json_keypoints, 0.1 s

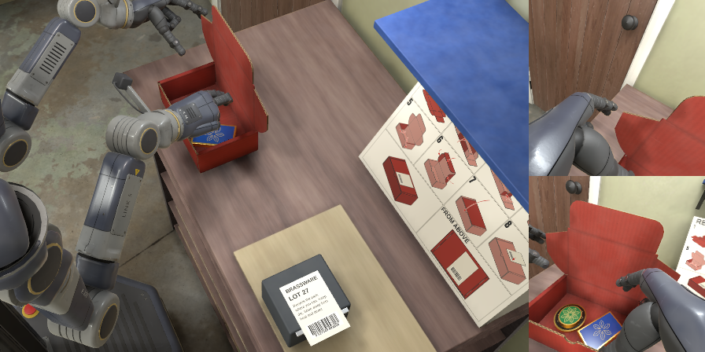R 441 111 887, 20 46 -86, 97 1 23, 96, tips 15 -12 123, 24 106 124, 6 106 125, -10 40 65, -22 40 58. L 511 305 909, 58 -57 -58, -71 -71 0, 96, tips 15 12 123, 23 -106 124, 6 -106 125, -10 -40 66, -22 -39 59. Base. Camera 210 -648 1878, 24 48 -84, 90 -45 0
{"right": {"points": [417.2, 55.8, 990.8, 384.5, 110.5, 873.8, 497.4, 112.2, 900.5], "thumb": [15.3, -12.3, 122.9], "index": [23.8, 105.8, 124.3], "middle": [6.4, 106.4, 125.0], "ring": [-9.6, 40.0, 65.4], "little": [-21.7, 39.9, 58.1]}, "left": {"points": [441.4, 373.9, 979.6, 469.6, 264.2, 909.3, 551.5, 346.4, 909.7], "thumb": [15.2, 12.1, 122.8], "index": [23.5, -105.6, 124.3], "middle": [6.4, -106.2, 124.9], "ring": [-9.9, -40.1, 66.1], "little": [-21.6, -39.4, 59.2]}, "base": [0.0, 0.0, 0.000]}

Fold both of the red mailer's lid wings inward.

{"right": {"points": [409.8, 7.9, 987.2, 390.7, 86.3, 881.1, 501.0, 59.4, 904.8], "thumb": [15.5, -12.3, 122.8], "index": [23.7, 105.5, 124.4], "middle": [6.6, 106.2, 124.8], "ring": [-9.6, 39.8, 66.3], "little": [-21.5, 39.9, 58.2]}, "left": {"points": [442.0, 372.1, 979.5, 472.1, 262.2, 910.4, 552.8, 345.5, 910.3], "thumb": [15.2, 12.2, 123.6], "index": [23.4, -105.6, 124.4], "middle": [6.4, -106.1, 124.8], "ring": [-9.9, -40.2, 65.9], "little": [-21.1, -39.4, 58.4]}}
